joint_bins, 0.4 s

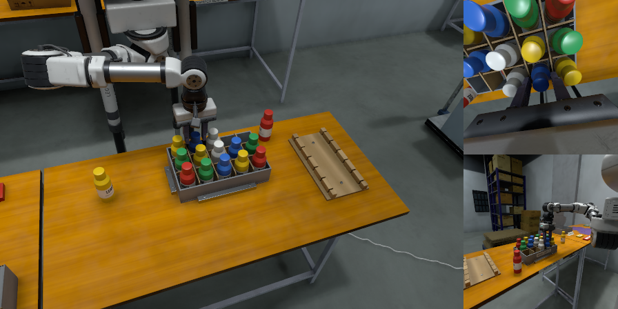R joints 60 109 -72 133 -64 89 76, 558 65 111, 0 0 -100, -1 -100 0, 40. Torso joints 594. Base. Camera 1255 -124 824, -62 28 -73, 34 94 6

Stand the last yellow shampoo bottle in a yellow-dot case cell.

130 133 140 121 140 136 124 93 128 128 128 128
